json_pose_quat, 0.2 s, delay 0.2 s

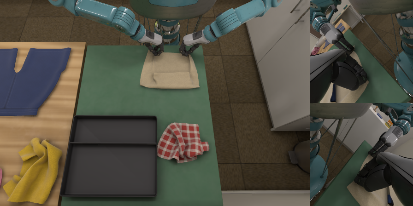R 257 -81 15, 0 2 -100, 3 100 2, 0, tips 13 49 121, 20 47 123, 4 55 125. L 262 78 15, 0 -2 -100, 3 100 -2, 0, tips 14 -46 121, 19 -57 125, 4 -54 124. Base. Camera 795 -90 699, -38 1 -93, 2 100 1
{"right": {"position": [0.257, -0.081, 0.015], "rotation": [0.000, -0.015, -1.000, -0.012], "gripper": 0.000, "thumb": [0.013, 0.049, 0.121], "index": [0.020, 0.047, 0.123], "middle": [0.004, 0.055, 0.125]}, "left": {"position": [0.262, 0.078, 0.015], "rotation": [0.001, -0.017, -1.000, 0.009], "gripper": 0.000, "thumb": [0.014, -0.046, 0.121], "index": [0.019, -0.057, 0.125], "middle": [0.004, -0.054, 0.124]}, "base": [0.000, 0.000, 0.000]}

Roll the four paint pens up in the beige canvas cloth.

{"right": {"position": [0.259, -0.081, 0.017], "rotation": [0.007, -0.015, -1.000, -0.010], "thumb": [0.018, 0.063, 0.115], "index": [0.020, 0.040, 0.119], "middle": [0.005, 0.047, 0.121]}, "left": {"position": [0.264, 0.078, 0.017], "rotation": [0.006, -0.017, -1.000, 0.009], "thumb": [0.017, -0.060, 0.115], "index": [0.019, -0.039, 0.118], "middle": [0.004, -0.049, 0.122]}}
